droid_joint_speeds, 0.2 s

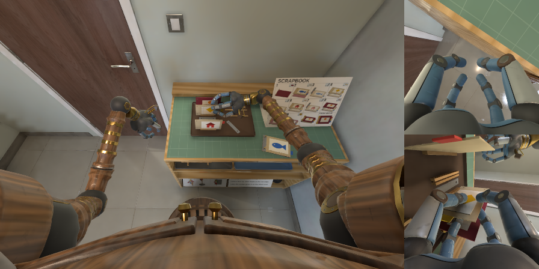R joints 48 42 -74 67 111 -71 -46, 729 -96 92, 4 94 -35, 71 22 67, 34, tips 0 -27 179, 27 0 179, 0 27 179, -26 0 179. L joints 74 25 -78 107 39 -99 90, 612 281 34, 14 -25 -96, -29 -94 20, 40, tips 0 30 179, 30 0 179, 0 -29 179, -30 0 179. Torso joints 441. Base. Camera 103 -2 849, 50 -1 -87, -3 -100 0

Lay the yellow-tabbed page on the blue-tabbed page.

[0.00, 0.00, 0.00, 0.00, 0.00, 0.00, 0.00, 0.86, 0.000, 0.020, 0.000, -0.021, 0.000, -0.002, 0.000, -0.021, -0.001, 0.021, 0.000, -0.002, 0.00, 0.00, 0.00, 0.00, 0.00, 0.00, 0.00, 0.79, 0.000, 0.000, 0.000, 0.000, 0.000, 0.000, 0.000, 0.000, 0.000, 0.000, 0.000, 0.000, 0.000, 0.000, 0.000, 0.00]
